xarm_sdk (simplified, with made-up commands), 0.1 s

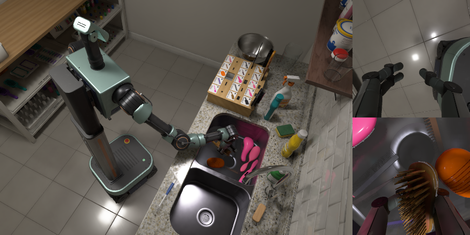R 467 -596 735, 0 0 -100, -100 3 0, 0, tips 0 -4 142, 12 4 143, -12 4 143. L 132 352 386, 7 13 -99, -2 -99 -14, 32, tips 0 25 145, 12 -24 147, -12 -23 146. Base. Camera -277 -875 2193, 39 38 -84, 74 -67 4
right.set_servo_cartesian([466.8, -595.5, 735.3, 180.0, -0.2, -91.8])
right.set_gripper_position(0)
right.move_thumb(0.0, -4.0, 141.7)
right.move_index(11.5, 3.8, 143.1)
right.move_middle(-11.5, 3.7, 143.0)
left.set_servo_cartesian([131.6, 352.0, 385.9, -172.2, -4.1, -2.0])
left.set_gripper_position(217)
left.move_thumb(0.0, 25.4, 145.3)
left.move_index(11.5, -24.4, 146.7)
left.move_middle(-11.5, -23.3, 146.4)
base.move(0.0, 0.0, 0.0)

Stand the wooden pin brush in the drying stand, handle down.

right.set_servo_cartesian([483.0, -596.7, 778.8, 182.4, -3.3, -87.9])
right.move_thumb(0.0, 10.0, 134.4)
right.move_index(11.5, -5.0, 139.7)
right.move_middle(-11.5, -6.0, 139.0)
left.set_servo_cartesian([131.6, 352.2, 385.6, -172.3, -4.1, -2.0])
left.set_gripper_position(218)
left.move_thumb(0.0, 25.5, 145.3)
left.move_index(11.5, -23.9, 146.7)
left.move_middle(-11.5, -24.0, 146.1)
